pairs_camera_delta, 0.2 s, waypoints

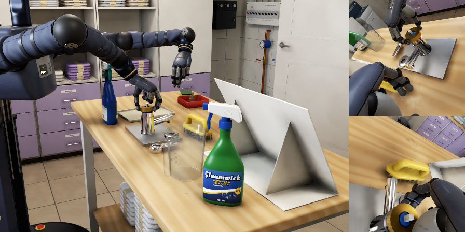R -105 -33 1409, 0 95 30, 100 0 -2, 47, tips 15 13 125, 24 75 125, 6 75 125, -10 43 56, -22 42 51. L 17 -146 1588, 0 95 30, 25 -29 92, 38, tips 15 -21 124, 24 -73 126, 6 -73 125, -10 -40 66, -22 -39 60. Base. Camera 1382, 0 -96 -30

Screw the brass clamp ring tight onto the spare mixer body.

R: position x=+0 y=+4 z=+1 rotation rx=+0.1 ry=+0.3 rz=+0.5 grip=-14 thumb thumb_x=+2 thumb_y=+24 thumb_z=-4 index index_x=-2 index_y=-12 index_z=-3 middle middle_x=+0 middle_y=-10 middle_z=-2 ring ring_x=+0 ring_y=+0 ring_z=+0 little little_x=+0 little_y=+0 little_z=+0 | L: position x=+1 y=+1 z=+0 rotation rx=+0.2 ry=+0.6 rz=+0.2 grip=-1 thumb thumb_x=+1 thumb_y=-1 thumb_z=+0 index index_x=+0 index_y=+0 index_z=+0 middle middle_x=+0 middle_y=+0 middle_z=+0 ring ring_x=+0 ring_y=+0 ring_z=+0 little little_x=+0 little_y=+0 little_z=+0 | base forward=+0 left=+0 turn_left=+0.0
